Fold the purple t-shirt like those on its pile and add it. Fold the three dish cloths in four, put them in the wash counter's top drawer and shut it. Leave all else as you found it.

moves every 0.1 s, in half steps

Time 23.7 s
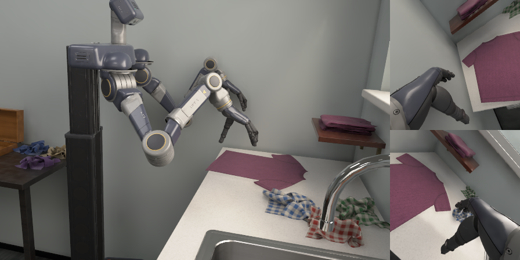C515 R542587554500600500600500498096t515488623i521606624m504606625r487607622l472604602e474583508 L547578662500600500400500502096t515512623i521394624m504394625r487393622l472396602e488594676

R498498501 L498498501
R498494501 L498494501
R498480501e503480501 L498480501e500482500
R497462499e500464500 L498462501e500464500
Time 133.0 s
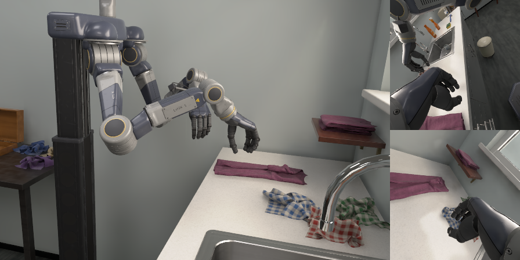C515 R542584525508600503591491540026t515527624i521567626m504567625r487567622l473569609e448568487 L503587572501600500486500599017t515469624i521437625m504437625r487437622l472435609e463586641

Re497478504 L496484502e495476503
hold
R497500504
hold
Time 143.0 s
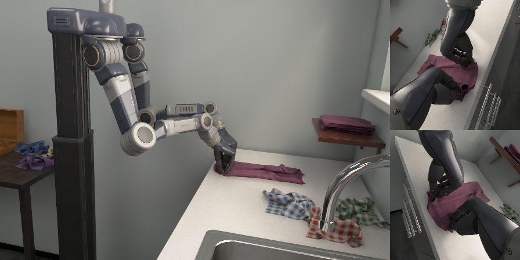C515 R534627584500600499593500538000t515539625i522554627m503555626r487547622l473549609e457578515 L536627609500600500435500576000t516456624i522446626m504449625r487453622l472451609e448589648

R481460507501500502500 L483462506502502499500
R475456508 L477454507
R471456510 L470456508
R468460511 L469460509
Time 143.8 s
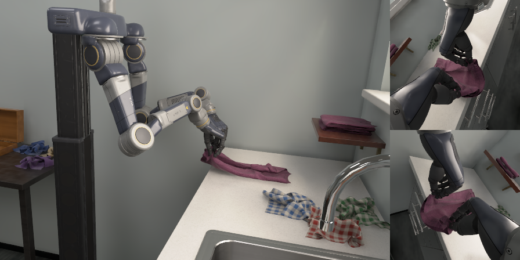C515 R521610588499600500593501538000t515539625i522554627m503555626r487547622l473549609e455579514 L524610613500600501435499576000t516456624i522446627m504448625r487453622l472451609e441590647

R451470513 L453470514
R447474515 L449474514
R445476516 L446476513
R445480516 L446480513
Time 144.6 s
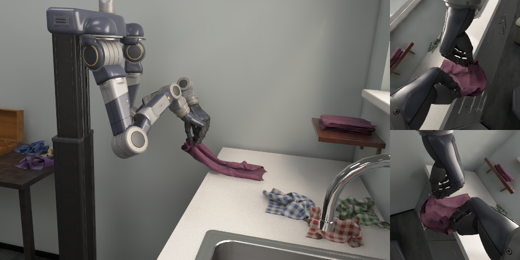C515 R502602594500600500593500537000t515539625i522554627m503555626r487547622l473549609e450582517 L505602618500600501435500576000t516456624i522446627m504448625r487453622l472451609e426590644

hold
hold
hold
hold
hold
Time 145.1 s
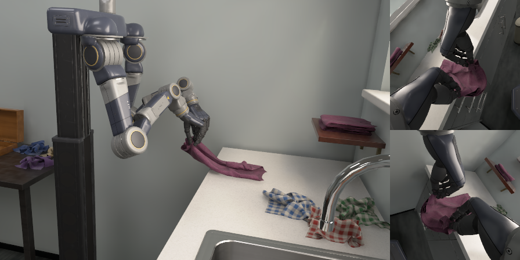C515 R501602594499600500593501538000t515539625i522554627m503555626r487547622l473549609e450583517 L505602618500600501436499576000t516456624i522446627m504448625r487453622l472451609e426590644

hold
hold
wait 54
R491494500 L489494501499500498500
R483486502499500498500 L483486502
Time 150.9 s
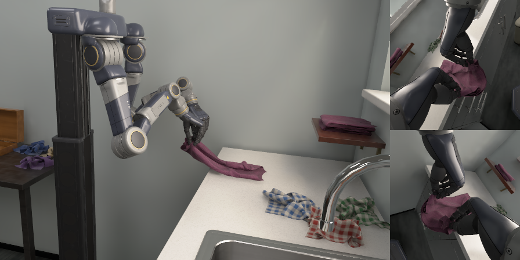C515 R501601594499600500593501538000t515539625i522554627m503555626r487547622l473549609e450583517 L504602618500600500436500576000t516456624i522446627m504448625r487453622l472451609e425590644

R472476502499500494500 L473474504500500496500
R465466502498500492500 L467464505498500492500
R464460500497500490500 L467460505496500491500
R468458498497498490500m502486493 L472458502496500491500
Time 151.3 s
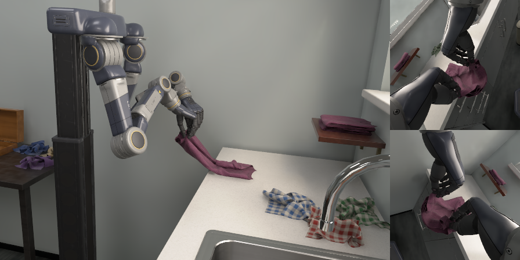C515 R494594594506600498592495538000t515539625i522554627m503555626r487547622l473549609e449583518 L498594619506600498436505576000t516456624i522446627m504449625r487453622l472451609e420590642

R480464496 L484464499
R496472495499500498500i497474487 L496472497
R518480491500500504500 L518478491502500504500
R538482486502500513500t506543475 L538482486503500512500
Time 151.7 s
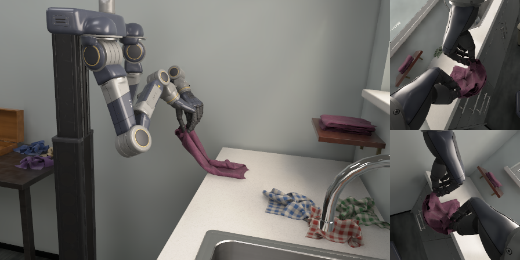C515 R495588592505600498592496538000t515539625i521554627m503555626r487547622l473549609e453582519 L500588618505600499436504576000t516456624i522446627m504449625r487453622l472451609e425590644

R552484483503500514500 L554484483503500516500
R560488482504500513500e540476487 L564486480503500514500
R560492482504500513500e535476485 L562492481503500514500
R554494483504500513500e529478490 L554496483504500513500
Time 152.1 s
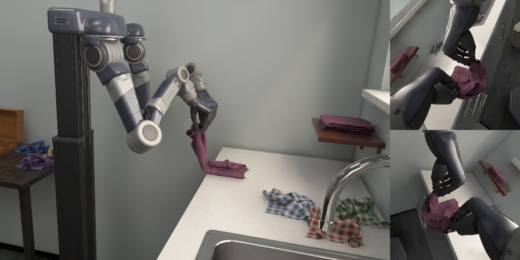C515 R508586588494600501592506538000t515539625i521554627m503555626r487547622l473549609e461577518 L513586614493600502436494576000t516456624i522446627m504448625r487453622l472451609e448588648

R548502483504500513500e523482493 L549502483503500512500
R546510484504500513500 L546510484502500513500
R546516484504500513500 L547516486502500513500
R544522485503500512500 L547522486503500512500
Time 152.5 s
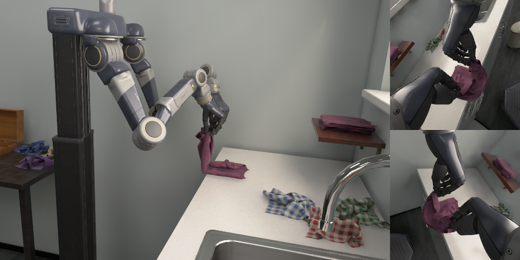C515 R518589585483598504591514539000t515539625i521554626m503555626r487547622l473549609e466574516 L524589611483598504437486576000t516456624i522446627m503448625r487453622l472451609e461584649

R540524487503500510500 L540524487503500510500
R532524489503502510500 L530522490502500508500
R521516492 L519516493503500505500
R512510497501500502500 L511510495502500504500
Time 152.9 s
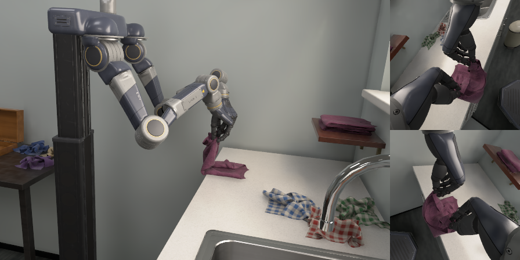C515 R525593583477597506590519538000t515539625i521554626m503555626r487547622l473549609e467573516 L530593609477597506438480576000t516456624i522446627m503448625r487453622l472451609e467581648

L504504498
hold
hold
hold
R503502496501500502500 L502502499
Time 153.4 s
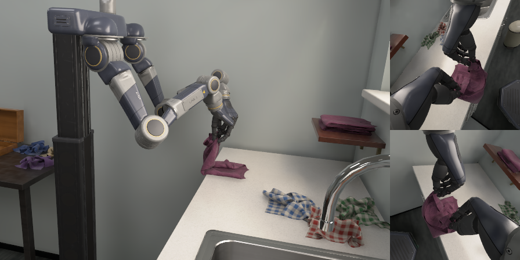C515 R525594583477597506590519539000t515539625i521554626m503555626r487547622l473549609e467573516 L531594608476597506438480576000t516456624i522446627m503448625r487453622l472451609e468581648

R508508494502500504500 L510508497501498502500
R518516491501500506500 L520516495501498506500
R527522487503500510500 L529522490503500510500
R533526486503500512500 L533526490503500510500
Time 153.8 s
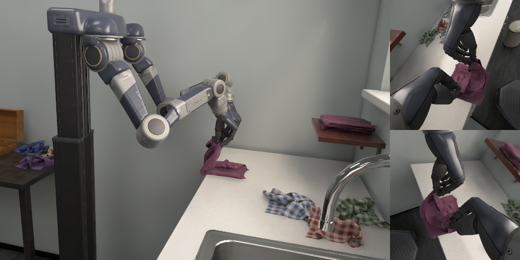C515 R529597581472596507589523539000t515539625i521554626m503555626r487547622l473549609e469572516 L535597607472596507439477575000t516456624i522446627m503448625r487453622l472451609e472578647

R531530487503500510500 L534530492503500510500
R529530486503500510500 L531532491503500510500
R527532487503500512500 L530530492503500510500
R526534489503500512500 L528532493503500510500
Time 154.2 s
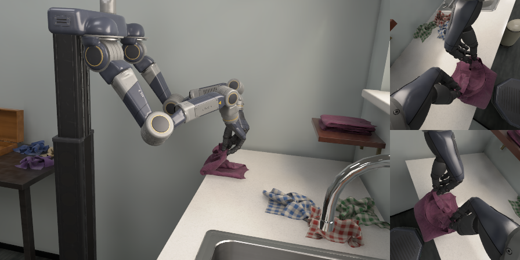C515 R536604579463593509587531540000t515539625i521554626m503555626r487547622l473549609e472569518 L542604606464593509441470575000t516456624i522446627m503448625r487453622l472451609e478574645

R526534489503500512500 L527534491501500511500
R525536488503498512500 L527536491502502513500
R523536489503498512500 L526536494502502513500
R521538492505498511500 L523536493502502513500
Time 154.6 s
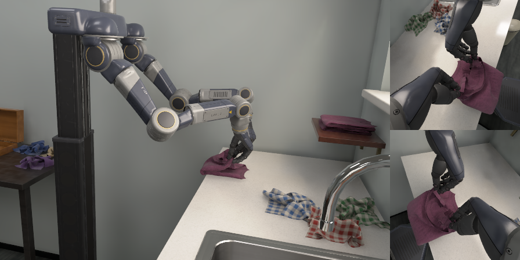C515 R542612576454588511583538542000t515539625i521554626m503555626r487547622l473549609e476566520 L548612604455589511445463575000t516456624i522446627m503448625r487453622l472451609e486566642

R517534494505498511500 L519534493501502511500
R511526495504498507500 L512526497502502508500
R505516497502498504500 L504516500
R499506498501500502500 L500506500
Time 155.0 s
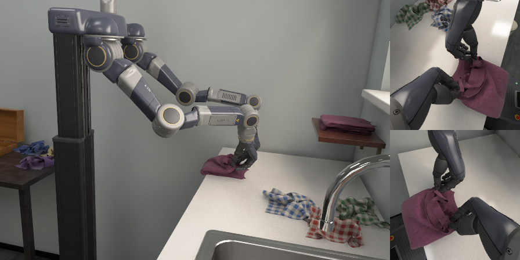C515 R545618575449585513579542544000t515539625i521553626m503554626r487547622l473549609e480564524 L552618603449585512449459576000t516455624i522446627m503448625r487453622l472451609e492559639

hold
L496498500500500500500
hold
hold
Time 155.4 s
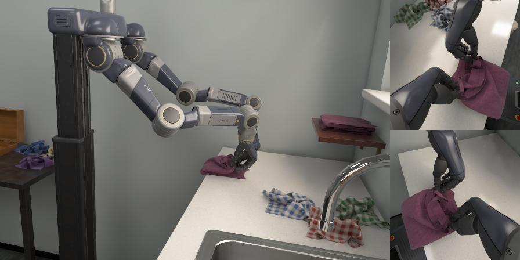C515 R545618575448585513580542544000t515539625i521553626m503554626r487547622l473549609e480564524 L552618603449585512449459575000t516455624i522446627m503448625r487453622l472451609e492558638

L496498502
Rt505539479i498477489m502489494r500502500l499502500 Lt504466480i497522489m501509495r500499500l500498500
R498500501t502520490i499491495m502498497r500508500l499505500 Lt502485492i498508496m501500498r500492500l499493500
R498500501499500498500t500497498i500507499m501508499r500515500l499516501 L496500500499500498500t500508499i499494498m501490500r500485500l499484501
R500498500498500496500t500488499i500514500m500510500r500516500l500518500e503494496 L496500500498500496500t500517501i499490499m501487501r500484500l500483500
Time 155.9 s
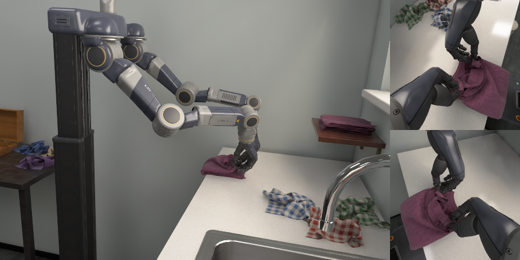C515 R545619575449585513580541544004t515539624i521557625m504559625r487558622l471559610e480564524 L552619603450586512449459576000t515458623i521442625m504442625r487442622l471440610e492559638

R500500500497500495500t500486500i500512499m500510500l501512500e502496495 L496500502500500496500t500520501i499489499m500487500l501489500
R500500500497500495500m500505501l501505499 L498500501500500496500t500513501i500493500m500494500r500494500l501495499
R497502499500500496500t500497500i500501499r500502500 L497500499498500496500t500504500i500498500
R497500499500500496500i500499500l500501500 L497500499498500496500t500499500
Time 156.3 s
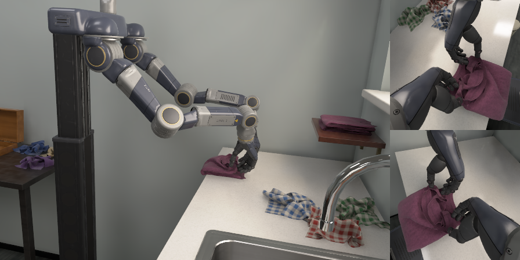C515 R546619575452587512581539543025t515527624i521567625m504566626r487566622l472568609e479564523 L552619603452587511448462576025t515473624i521434625m504434625r487434622l472432609e491561639

R498500501498500496500m500499500 L496500502500500496500
R498500501498500496500t500501500i500502500r500498500l500498500 L496500502500500496500t500496500r500504500l500504500
Rt500505499i500499500m500498499r500496500l500495500 Lt501492499i500502500m500501500
Rt501509498i500497499m500497499 Lt501488497i500505499m500502499
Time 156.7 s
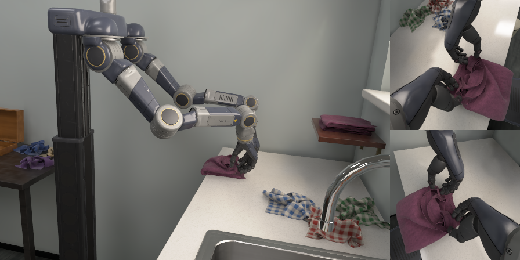C515 R546619575454588511582537543021t515530623i521566625m504565625r487563622l472565609e478565522 L552619603454588511447463576018t516467624i521435625m504434625r487437622l472436609e490562640

Rt501510498i500496499 Lt501491498m500503500r500502500
Rt500506499r500498500 Lt500498500i500502500m500502500r500502500l500502500
Rt500501500m500499500l500499500 Lt499503501i500499500
Rt500498501i500500501r500498500 Lr500502500l500502500
R502498499500500496500t500496501i500501501l500499500 L500498500498500496500t499503501i500499500r500502500l500502500
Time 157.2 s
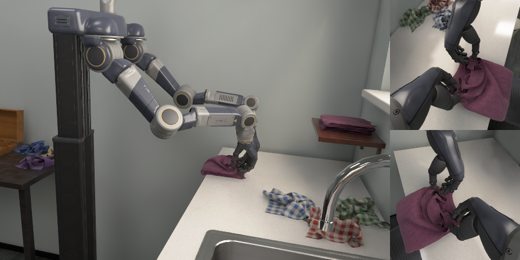C515 R546619575454588511582538543011t516537622i521563624m504563625r487561622l472563609e478565522 L552619603454588511447463576012t515464623i521437624m504436625r487439622l472438609e490562640

R505498497497500490500l500499500 L505498497497500490500t500502501
R512498497497500484500r500499500l500498500 L512498497497500484500t500508501i500497501m500498500r500494500l500493500
R515498495496500478500t499494501i500502500m500503500r500506500l500506500 L515500495494502478500
R513500496495500480500 L513500496495502480500
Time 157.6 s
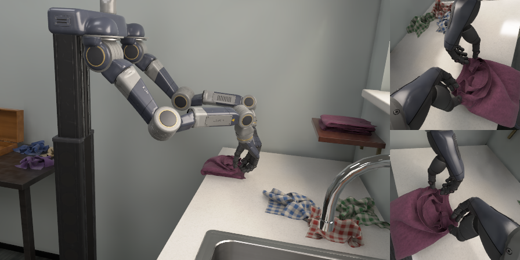C515 R549619574464593509586529542016t515533623i521564625m504563625r487561622l472563609e476567521 L556619602464593509444471577021t515470624i521435625m504435625r487436622l472433609e487565641

L505498497497500490500
L500498500
hold
hold
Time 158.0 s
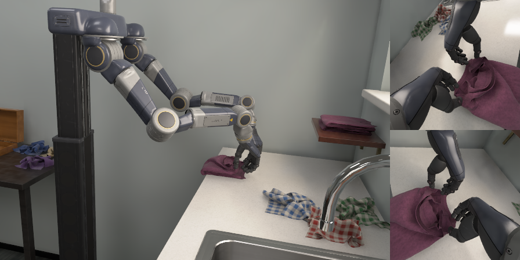C515 R550620574468594508587526542022t515528624i521566625m504565625r487566622l472568609e476567521 L557620601468595508442474578023t515472624i521434625m504435625r487434622l472431609e486566641

hold
hold
hold
hold
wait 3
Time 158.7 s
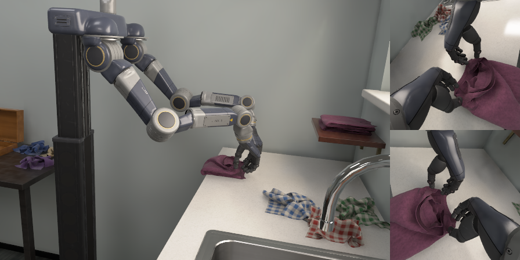C515 R550620574468594508587526542022t515528624i521566625m504565625r487566622l472568609e476567521 L557620601468595508442474578023t515472624i521434625m504435625r487434622l472431609e486567641

R497494499499500498500 L498494501499500498500
R496490497498500496500 L496490502498500496500
R494486496499498494500 L494486501499500494500
R491480495500496491500 L494480501498500492500
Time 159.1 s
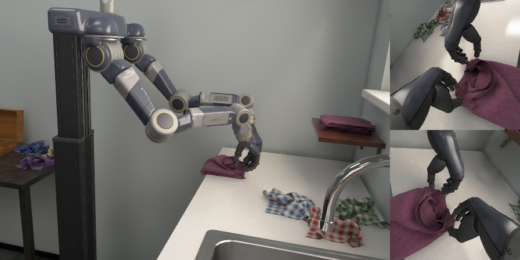C515 R550618573471596507587523543022t515528624i521566625m504565625r487566622l472568609e475568519 L557618602472596507442477578023t515472624i521434625m504435625r487434622l472431609e485568642

R489472492498496487500 L494472501497500488500
R488466488497496484500 L490470503497500486500
R483466484496494482500 L488470503496498482500
R480466481495492480500 L486472503495498480500
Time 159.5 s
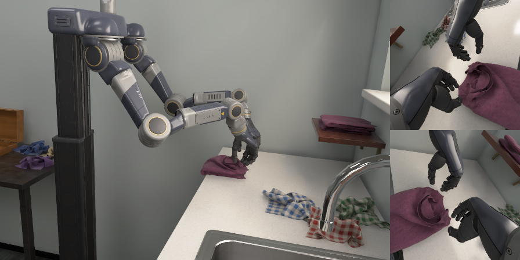C515 R548611570483599504588513546022t515528624i521566625m504565625r487566622l472568609e469571515 L556611602483599504439487578023t515472624i521434625m504435625r487434622l472431609e479573644

R474470475497486484500 L475482503496498482500
R469476468497480490500 L463492502497496486500
R460482459496474495500 L444498499497494490500
R453484454496472495500 L424500495498494492500
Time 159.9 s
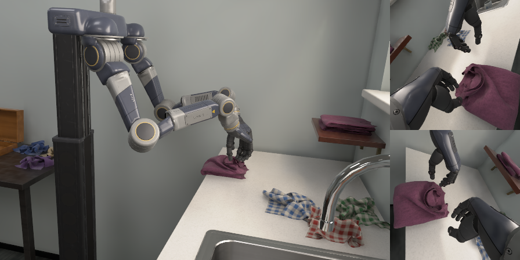C515 R541606562491600499580508559022t515528624i521566625m504565625r487566622l472568609e462574510 L546610602494600501435495576023t515472624i521434625m504435625r487434622l472431609e468581646

R448486452496472497500e463506469 L412500494499492494500
R446488453495472498500 L412498492499492494500
R448492457495472498500 L424498490499494494500
R452494461497472499500 L441502489499494494500
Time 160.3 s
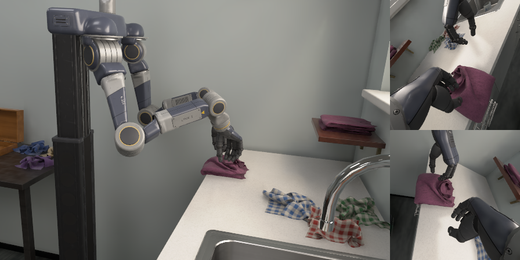C515 R530604552494600494566508575022t515528624i521566625m504565625r487566622l472568609e453576505 L529610600499600500431499572023t515472624i521434625m504435625r487434622l472431609e449588646

R458496465496470500500 L463508487
R463500469495468503500 L475514485500498500500
R466500472494470505500 L481522485500498500500
R466500472493470504500 L484530486500498500500
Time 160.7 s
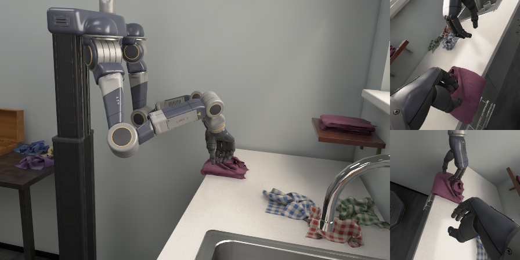C515 R522604545495599489547512587022t515528624i521566625m504565625r487566622l472568609e448576501 L524614596500600500429500571023t515472624i521434625m504435625r487434622l472431609e442590645

R466498476495470503500 L485534487500498500500
R466498481495470503500 L488532488500498500500
R469498486493468504500 L492524493500498500500
R471500492493468504500 L500514496
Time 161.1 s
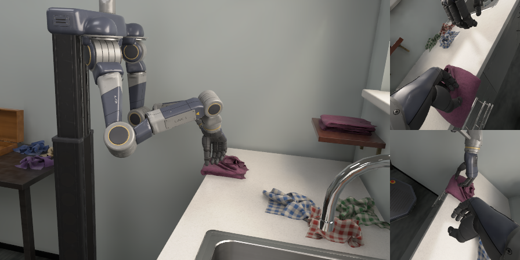C515 R515604540496599483525517595022t515528624i521566625m504565625r487566622l472568609e447575499 L522620594500600500428500570023t515472624i521434625m504435625r487434622l472431609e438590645

R473500495490470503500e508486485 L513508496500498500500
R472500498487472502500e508486485 L530504494
R473498500487472502500 L545502491
R474500502489472501500 L552500488
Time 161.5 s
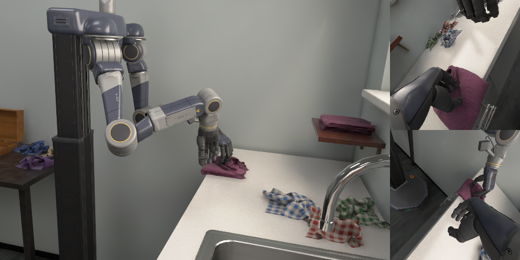C515 R510604539500597474503526597022t515528624i521566625m504565625r487566622l472568609e448572496 L530621592500600501428499569023t515472624i521434625m504435625r487434622l472431609e444589645

R478500504489472501500 L554500487
R478500506487472500500 L550500489
R478500509486470498500 L547502491
R481502511488472497500 L544504490
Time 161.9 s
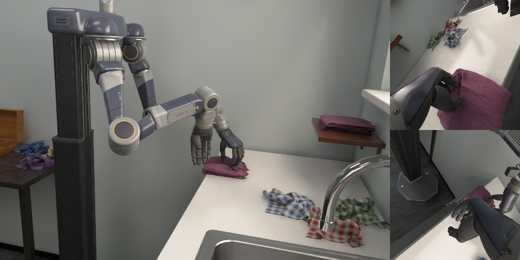C515 R506604540507594466482535592022t515528624i521566625m504565625r487566622l472568609e450571495 L542622589500600501428499569023t515473624i521434625m504435625r487434622l472431609e456586643

R482506513488472497500 L542504491
R483508515487472495500 L539504492
R486508513487472495500 L530504494
R486508513487472495500 L522500496
